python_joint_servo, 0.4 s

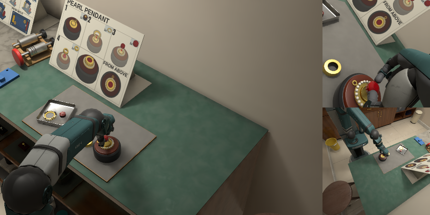R joints -24 2 115 25 0, 505 219 79, 1 1 -100, 91 41 1, 9, tips 18 29 107, 18 62 108, 7 45 63. Torso joints 474. Camera -124 -513 1164, 56 44 -70, 63 -78 1
arm.servo_j([-0.426, 0.034, 2.014, 0.439, 0.004])
arm.gripper.move(0.009)
arm.move_thumb(0.018, 0.029, 0.107)
arm.move_index(0.018, 0.062, 0.108)
arm.move_middle(0.007, 0.045, 0.063)
torso.move(0.474)

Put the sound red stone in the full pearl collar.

arm.servo_j([-0.421, 0.040, 2.023, 0.431, -0.003])
arm.gripper.move(0.000)
arm.move_thumb(0.018, 0.035, 0.104)
arm.move_index(0.020, 0.054, 0.104)
